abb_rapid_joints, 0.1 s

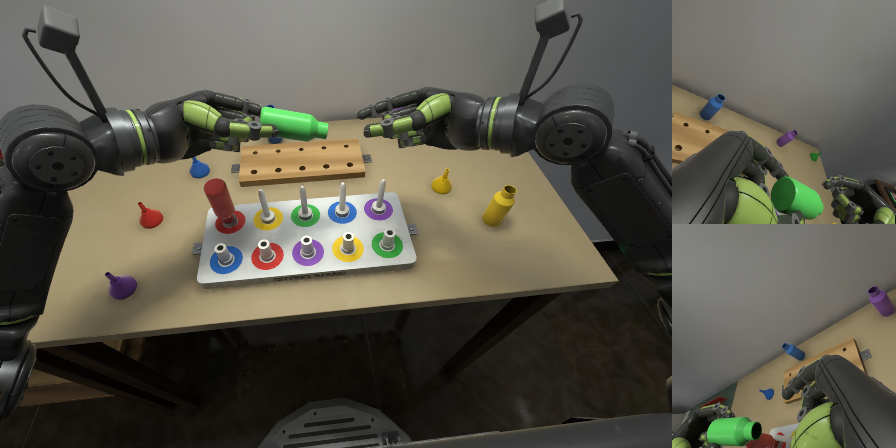R joints 36 50 -22 125 78 -53 95, 453 -91 227, -2 99 -16, 95 -4 -32, 35, tips 14 12 125, 15 82 126, 7 43 69, -10 41 60, -22 40 54. L joints 37 34 -20 124 69 -63 91, 455 41 233, -7 -98 -20, -97 2 25, 16, tips 15 -25 124, 16 -68 125, 7 -44 66, -9 -40 58, -21 -40 53. Torso joints 345. Base. Camera 95 -8 485, 60 -6 -80, -10 -99 0
T_ROB_R: MoveAbsJ [35.9,50.2,-22.1,125.0,77.6,-52.5,95.3], vmax, fine, tool0;
T_ROB_R: g_MoveTo 35.1;
T_ROB_R: Set_thumb [14.5,12.3,124.6];
T_ROB_R: Set_index [14.6,82.0,125.7];
T_ROB_R: Set_middle [6.6,42.7,69.4];
T_ROB_R: Set_ring [-9.8,41.3,60.0];
T_ROB_R: Set_little [-21.9,40.3,54.4];
T_ROB_L: MoveAbsJ [37.4,34.4,-20.3,123.8,68.7,-63.2,90.9], vmax, fine, tool0;
T_ROB_L: g_MoveTo 16.0;
T_ROB_L: Set_thumb [14.9,-25.0,124.3];
T_ROB_L: Set_index [15.5,-68.5,124.9];
T_ROB_L: Set_middle [6.6,-43.6,66.1];
T_ROB_L: Set_ring [-9.4,-40.3,58.2];
T_ROB_L: Set_little [-21.0,-39.6,52.7];
Set_torso [344.6];
Set_base [0.0,0.0,0.0];

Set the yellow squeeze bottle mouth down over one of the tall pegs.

T_ROB_R: MoveAbsJ [37.8,55.7,-21.3,123.9,82.5,-57.2,88.4], vmax, fine, tool0;
T_ROB_R: g_MoveTo 36.7;
T_ROB_R: Set_thumb [14.6,11.7,124.5];
T_ROB_R: Set_index [14.5,83.2,125.7];
T_ROB_R: Set_middle [6.6,43.7,73.4];
T_ROB_R: Set_ring [-9.8,41.0,63.2];
T_ROB_R: Set_little [-21.9,40.3,57.4];
T_ROB_L: MoveAbsJ [42.8,35.0,-23.6,121.2,70.9,-66.4,84.3], vmax, fine, tool0;
T_ROB_L: g_MoveTo 1.3;
T_ROB_L: Set_thumb [15.7,-35.6,122.2];
T_ROB_L: Set_index [16.8,-57.7,122.3];
T_ROB_L: Set_middle [6.6,-43.6,63.9];
T_ROB_L: Set_ring [-10.4,-41.3,57.1];
T_ROB_L: Set_little [-20.9,-40.4,51.4];
Set_base [-0.1,0.2,0.0];
